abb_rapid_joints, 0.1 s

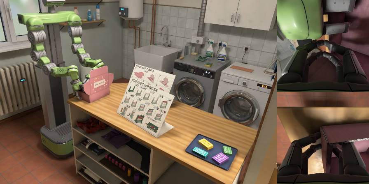R joints -5 -7 49 65 54 -126 -39, 520 -114 870, 7 18 -98, -2 98 18, 3, tips 18 -9 141, 18 10 142, -18 10 142, -18 -9 141. L joints -15 9 47 46 71 -98 -47, 586 -112 957, 11 -71 -70, 11 71 -70, 0, tips 18 8 142, 18 -3 143, -18 -5 143, -18 6 143. Torso joints 748. Base. Camera 1943 -1141 1739, -56 71 -43, 78 63 4
T_ROB_R: MoveAbsJ [-5.4,-7.1,48.8,64.5,54.2,-125.8,-38.8], vmax, fine, tool0;
T_ROB_R: g_MoveTo 3.3;
T_ROB_R: Set_thumb [18.4,-9.3,141.1];
T_ROB_R: Set_index [18.4,10.0,141.7];
T_ROB_R: Set_middle [-18.4,10.3,141.9];
T_ROB_R: Set_ring [-18.4,-8.8,141.1];
T_ROB_L: MoveAbsJ [-15.5,9.3,47.1,45.6,71.0,-97.8,-47.2], vmax, fine, tool0;
T_ROB_L: g_MoveTo 0.0;
T_ROB_L: Set_thumb [18.4,7.6,142.3];
T_ROB_L: Set_index [18.4,-3.0,143.0];
T_ROB_L: Set_middle [-18.4,-4.7,142.7];
T_ROB_L: Set_ring [-18.4,5.7,142.7];
Set_torso [748.4];
Set_base [0.0,0.0,0.0];

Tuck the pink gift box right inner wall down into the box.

T_ROB_R: MoveAbsJ [-5.4,-6.9,48.6,64.3,54.2,-125.5,-39.0], vmax, fine, tool0;
T_ROB_R: g_MoveTo 0.0;
T_ROB_R: Set_thumb [18.4,7.5,131.2];
T_ROB_R: Set_index [18.4,-14.1,128.7];
T_ROB_R: Set_middle [-18.4,-17.8,124.9];
T_ROB_R: Set_ring [-18.4,19.1,123.2];
T_ROB_L: MoveAbsJ [-15.4,9.4,47.0,45.5,71.0,-97.8,-47.2], vmax, fine, tool0;
T_ROB_L: g_MoveTo 0.7;
T_ROB_L: Set_thumb [18.4,11.6,144.3];
T_ROB_L: Set_index [18.4,-8.0,146.0];
T_ROB_L: Set_middle [-18.4,-7.7,144.7];
T_ROB_L: Set_ring [-18.4,8.7,144.7];
